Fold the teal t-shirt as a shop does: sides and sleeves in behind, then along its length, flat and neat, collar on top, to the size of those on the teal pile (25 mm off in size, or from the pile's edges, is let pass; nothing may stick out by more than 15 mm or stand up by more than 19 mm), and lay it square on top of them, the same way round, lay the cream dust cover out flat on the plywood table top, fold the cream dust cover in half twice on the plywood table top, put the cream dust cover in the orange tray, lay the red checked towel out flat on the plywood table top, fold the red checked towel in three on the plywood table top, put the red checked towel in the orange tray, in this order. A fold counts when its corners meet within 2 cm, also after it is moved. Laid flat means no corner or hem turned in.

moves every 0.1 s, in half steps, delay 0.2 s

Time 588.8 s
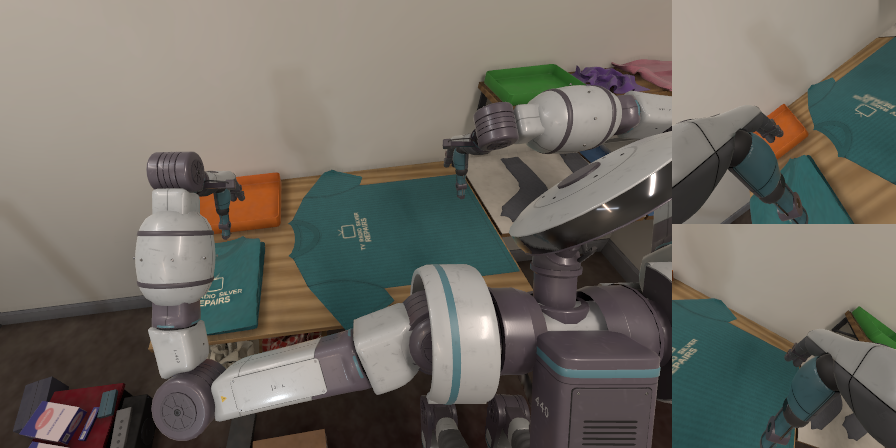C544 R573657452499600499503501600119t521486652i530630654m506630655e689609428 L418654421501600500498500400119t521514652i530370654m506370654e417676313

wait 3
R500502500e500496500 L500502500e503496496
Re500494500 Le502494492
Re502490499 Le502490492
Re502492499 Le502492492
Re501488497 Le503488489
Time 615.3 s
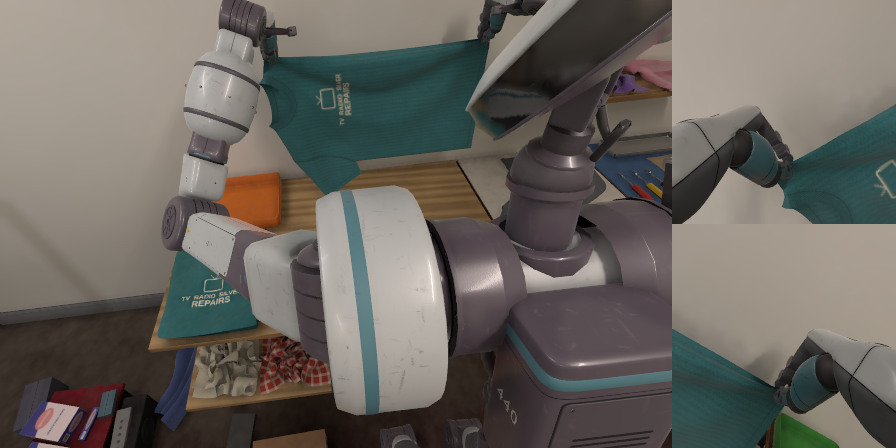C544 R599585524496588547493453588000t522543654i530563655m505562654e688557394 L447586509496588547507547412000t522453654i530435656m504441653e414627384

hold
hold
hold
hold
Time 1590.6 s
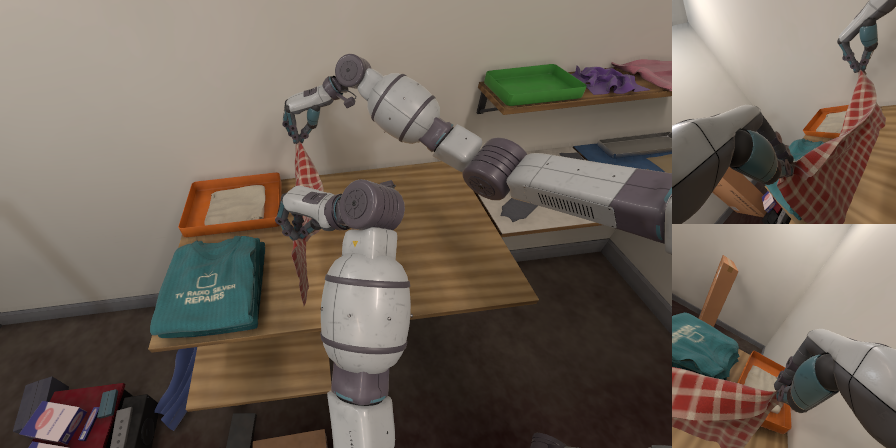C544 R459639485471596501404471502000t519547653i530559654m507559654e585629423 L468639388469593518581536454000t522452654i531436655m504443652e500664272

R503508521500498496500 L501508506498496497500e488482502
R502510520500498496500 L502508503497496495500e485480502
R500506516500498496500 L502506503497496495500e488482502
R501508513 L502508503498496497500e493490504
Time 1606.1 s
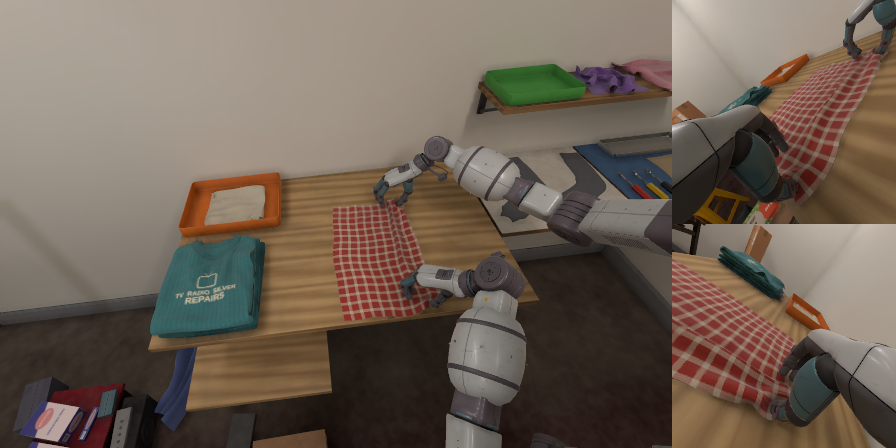C544 R536715492483599500402483498044t522526653i530591655m506592655e648670416 L545713390481598509589520459049t521478654i530409654m506408655e542696269

Rt499497500
L500504504t502500500
R502504503 Lt502499500
L500502504
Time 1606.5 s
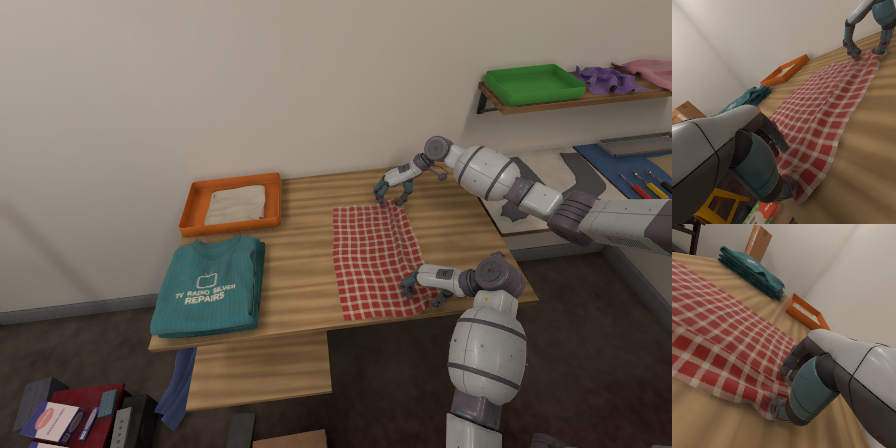C544 R536715492483599500401483498045t522526653i530591655m506592655e648670416 L545714390482598509589520459048t521477654i530409654m506408655e542696269

Rt499497500
L501502502
Rt498497500
Lt501499499
Rt499497500
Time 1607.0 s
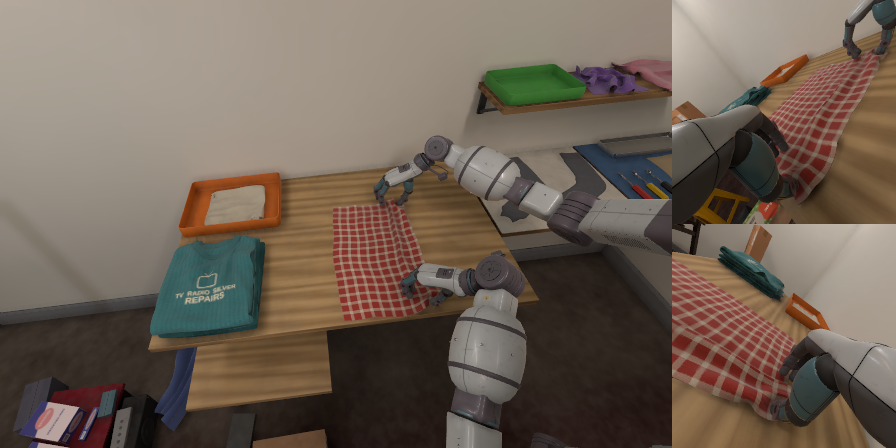C544 R536715492483599500402483498046t521525653i530591655m506592655e648670416 L546714391481598509589520459047t523475653i530409654m506408655e542696269

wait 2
Lt499500501
hold
R504504503 L503502501
R506506503t500498501 L506504499t499501500
R509506504 L509504500t499501500
R509506504 L509504500t499502500
R509506504 L509504500
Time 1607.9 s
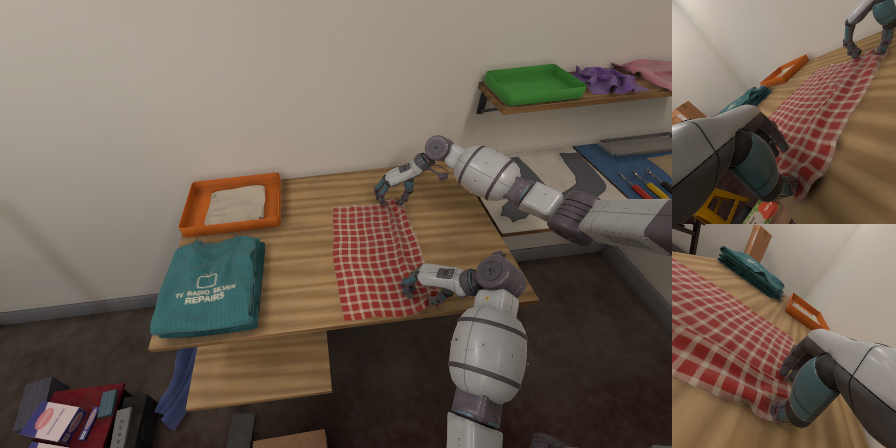C544 R536715493483598500402483498045t521525653i530591655m506592655e648670416 L546714391481598509589521459045t522474653i530409654m506408655e543697269

R509506504 L508506498t499503500
R509506504t500495500 L508506498
R509506504 L509504500t500504500
R507506505 L509504500t500506501
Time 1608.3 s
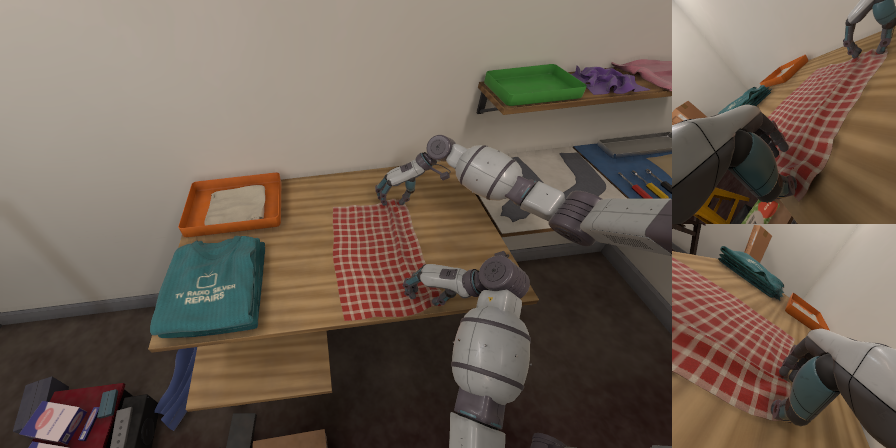C544 R538715493483599500402483498044t521526653i530591655m506592655e649670416 L548714390481598509589521459044t521472653i530409654m506408655e544697269

R507506505 L509506500
R509506504t500495501 L508506498
R509506504 L508506498t501506501
R509506504 L509506500t501507501
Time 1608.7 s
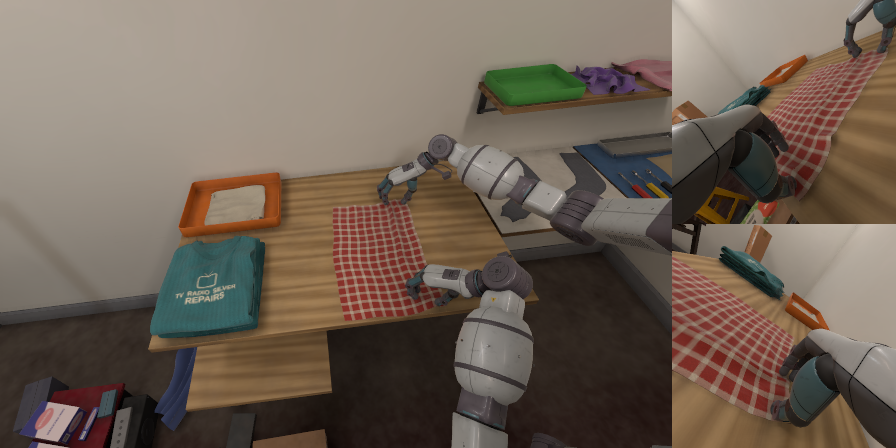C544 R540715494483599500402483498045t521525653i530591655m506592655e650669417 L550714390481598509589521459044t520473653i530409654m506408655e545697269

R507506505 L509504500
R507506505 L507506501t501507501
R506506503 L507506501t501507501
Lt501507501
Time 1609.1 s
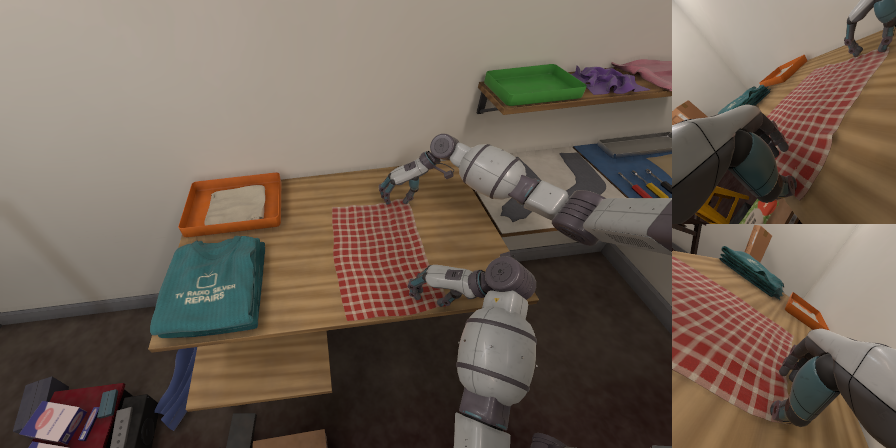C544 R541715494483599500401483498046t522524653i530591655m506592655e651669417 L551714389482598509589520459045t521474653i530409654m506408655e546698269

hold
Lt501507501
hold
R501504502 L500504500t502507501
R501496502498498501500t500497500 L500496500
R500484500 L501484502t501507501
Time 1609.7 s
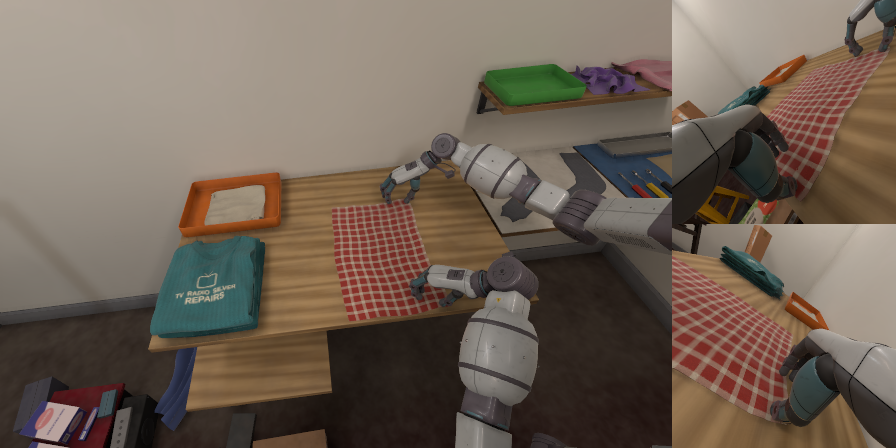C544 R542715495483599500401483498046t521524654i530591655m506592655e652669417 L552714389482598509589520459046t521475653i530409654m506408655e546698270

R498470501 L499470503
R499458498500502500500t500502500 L498458501501502502500t499498499
R501450497500506500500t500503500 L499452498501504502500t499494499e484488512
R501448493500510500500 L497450499500508500500e477486513
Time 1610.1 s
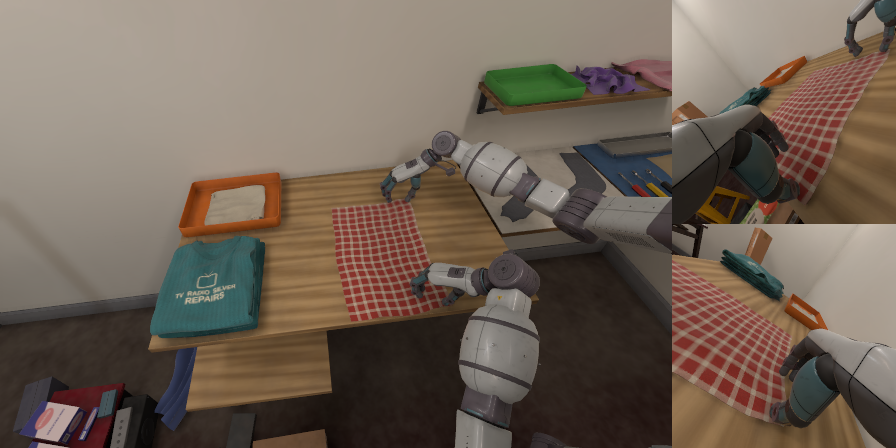C544 R542711495483598499402482498049t521521654i530591655m506592655e653668418 L552710390481598509589521459053t522482654i530409654m506408655e546697271

R502448487500512500500 L497450502500510500500e476486511
R504452482499510498500 L494452501500510500500
R504452479499510498500 L492450502500510500500
R505450476499510498500 L490452503500510500500
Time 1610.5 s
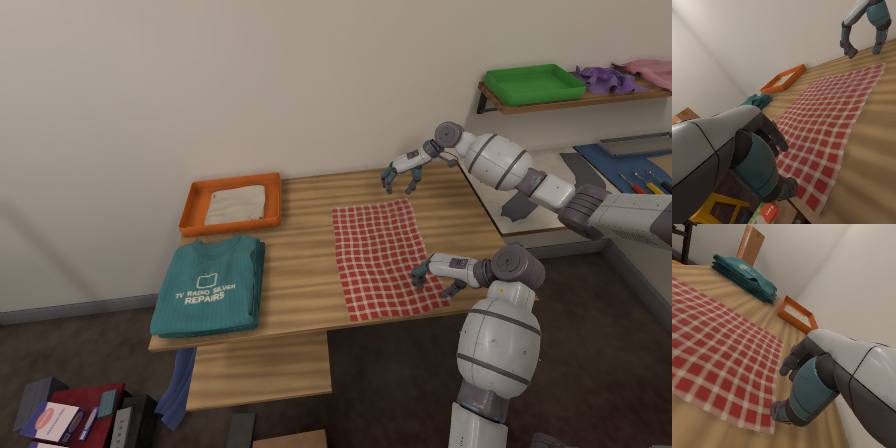C544 R542700493483599501402483504046t521524654i530591655m506592655e657667418 L551700390481598510586521454048t521476653i530409654m506408655e541695273

R507454468498512501500 L489454504500510500500
R508454466500512500500 L487454505500510500500e473482513
R511456462499510498500 L485456506500510500500
R510454457499510498500 L482456505500510500500
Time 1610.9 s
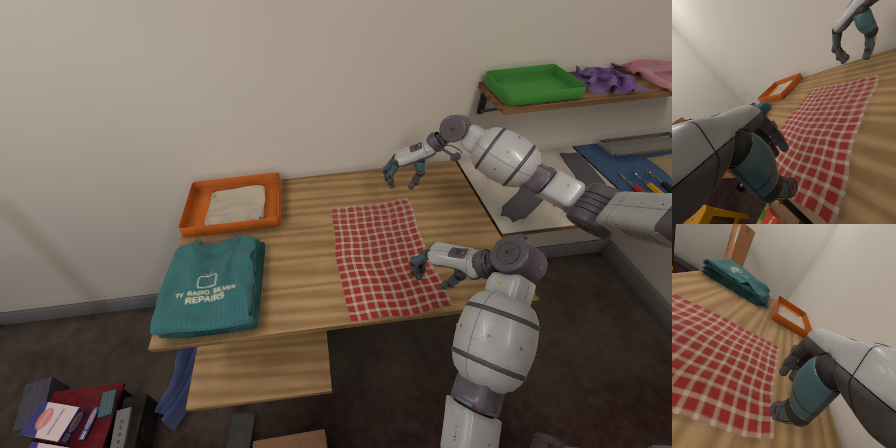C544 R544690488484599501402484512046t521524654i530591655m506592655e663666418 L549690390482598511583521448047t521476653i530409654m506408655e537692276

R510458453499510498500 L481458506500512500500
R511462450499510498500 L482462505500510500500
R511464455500508500500 L481466506500508500500
R510472460498508501500 L485474506500508500500
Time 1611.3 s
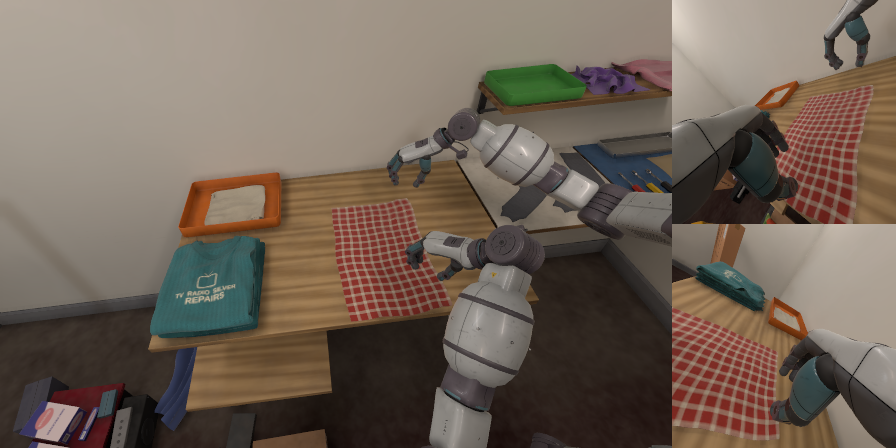C544 R546681479486599503403485520046t521524654i530591655m506592655e670665417 L546681392483598513578521441047t521476653i530409654m506408655e532689278

R507480468497506499500 L487480505500506500500
R504486479 L492488502500504500500
L497494502
R501500497500500500500
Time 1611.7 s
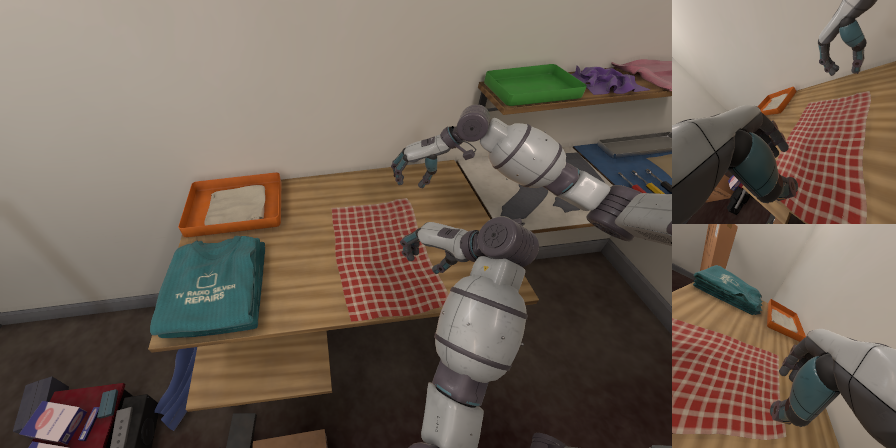C544 R548675472486599503404486525046t521524654i530591655m506592655e673665416 L543676393484598513575521438047t521476653i530409654m506408655e530687278

hold
hold
R495498491t500504500i500497500m500497500 L488496495t500497500i500502500m500503500e488494495
R487494482500502500500t500507500i500494500m500493500 L475492489t500494500i500506500m500507500e480492488
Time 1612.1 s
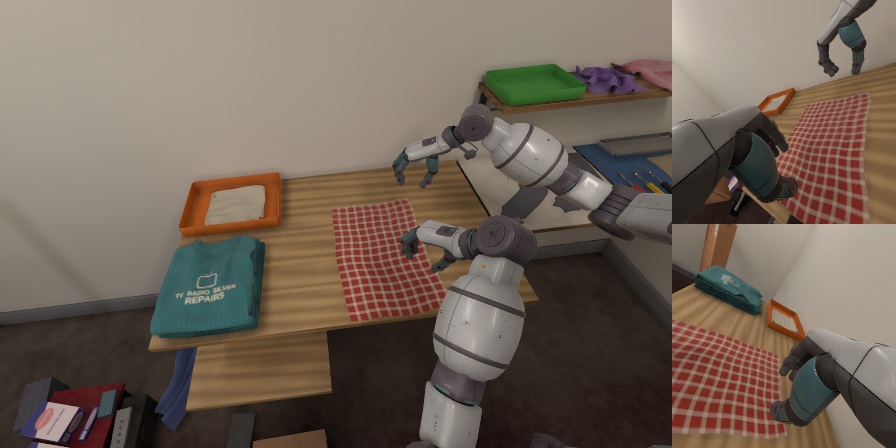C544 R548675471486599503404486525046t521524654i530591655m506592655e673666416 L543675393484598514575521437047t521476653i530409654m506408655e530687279

R481488470t500510500i500491500m500490500 L457488481t500491500i500509500m500510500
R475482459500502500500t500511500i500490500m500489500 L447486475499500498500t500489500i500510500m500511500
R469478449500502500500m500497500 L435480470t500489500i500511500m500506500
R463478443500504500500t501509498i500494499m500497499 L430476466499500498500t500496500i500505500m500506500
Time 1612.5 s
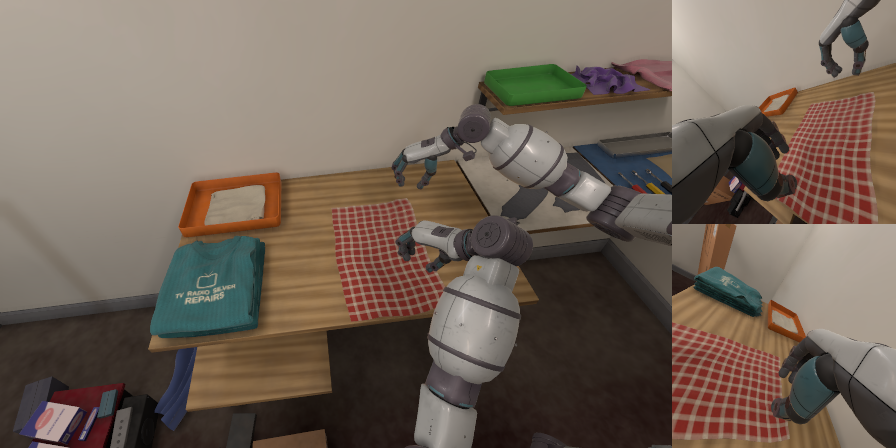C544 R545673467486599503404486526031t521532654i530584655m506583655e672666415 L537673390484598514575521437033t522469653i530416655m506417655e525685275

R461478439500504500500t500500499i500499500m500498500 L427476463t500496500i500504500e460484461
R460478437500504500500t500502500i500497500m500495500 L427476463t500497499i500502499m500502499e457482460
R460478437500504500500t500508498i500495499m500498499 L428478462497500499500t501487496i500509497m500504498
R462478436t502524493i500485495m500494497 L430478461t500499500i500499500m500501500
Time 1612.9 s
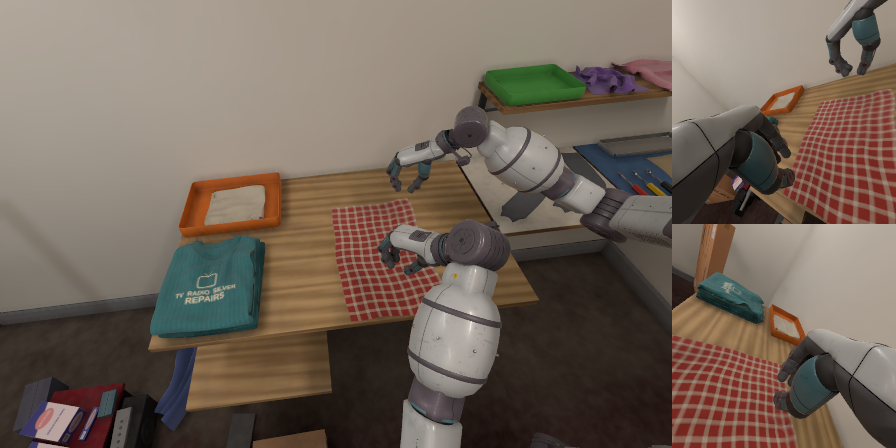C544 R538669455486599504405486528018t522539653i530577654m506579654e666668415 L523669383485598513575520437018t522462654i530423655m506424655e517683267

R462478436500502500500t499499500i500500501m500499500 L431478463t500493498i500503499m500503499
R462480436498504501500t500499500i500499500m500499500 L433480462t501489496i500507498m500505498
R459482436t500501500i500498500m500498500 L436482463499500498500t499504501i500498501m500499500e469482458
R459480436500504500500t500494502i500503501m500501501 L435480461t500503501i500497501m500499501
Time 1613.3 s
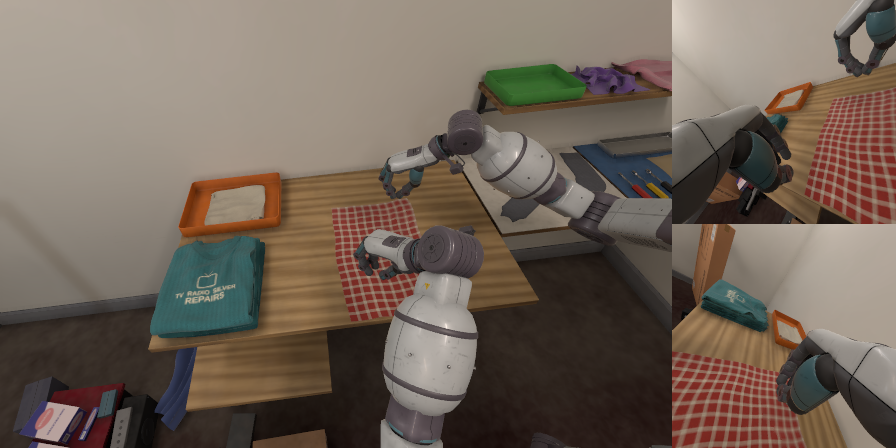C544 R530664443487599504406486530003t522549651i530571653m506575653e658670415 L509664376486598512575519437007t522454652i530427653m506426654e511680259

R459482436m500501501 L435480461t499510503i500494502m500496502
R461484435500504500500e441516489 L439482461
R461484435500504500500e439516486 L442484462499500498500
R460482433500506500500i500501500 L442484462497502499500
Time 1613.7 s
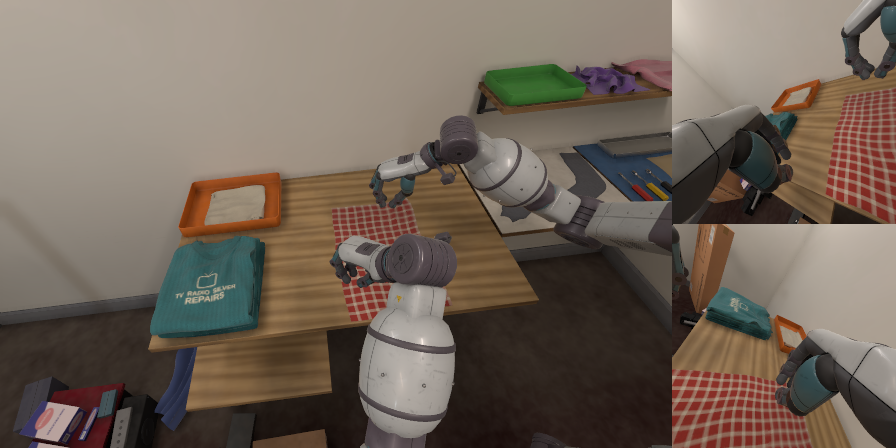C544 R522661429487599505407486533011t522543653i530574655m506575654e648673414 L495660368486598511575518437011t522457652i530426654m506426654e506677250

R458482434500506500500 L442482462
R457486432500506500500 L443484461499502498500
R457486432500506500500 L445484460499502498500
R459484431498508501500 L447486459499504498500
